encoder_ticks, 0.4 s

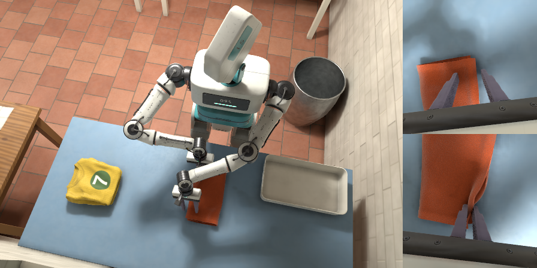R joints 75 30 -102 121 59 -77 96, 355 -64 24, 15 8 -99, 0 -100 -8, 12. L joints 76 -17 -99 45 -117 78 66, 560 -82 29, 31 15 -94, -1 -99 -16, 56. Torso joints 388. Base. Camera 806 9 1536, -40 -7 -91, -19 98 1
2898,2388,890,3422,2720,1171,3143,12,2913,1857,927,2561,716,2935,2799,56,388,0,0,2048

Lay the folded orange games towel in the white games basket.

2898,2388,890,3422,2720,1171,3144,6,2911,1859,926,2560,714,2932,2799,56,388,0,0,2048
